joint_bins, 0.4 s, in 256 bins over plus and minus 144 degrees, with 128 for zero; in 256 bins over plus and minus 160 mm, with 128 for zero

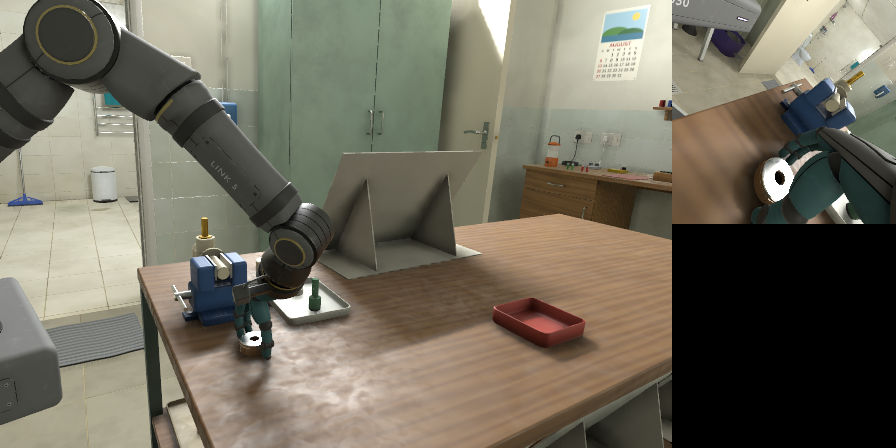R joints 27 41 -10 96 42 69 -143, 419 -136 13, 0 0 -100, 13 99 0, 60, tips 12 3 104, 20 76 105, 6 75 105. Torso joints 470. Base. Camera 92 -649 350, 66 71 -25, 74 -68 4

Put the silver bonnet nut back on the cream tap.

128 128 128 128 128 128 128 143 128 135 128 128 121 128 128 121 128 128 128 128 128
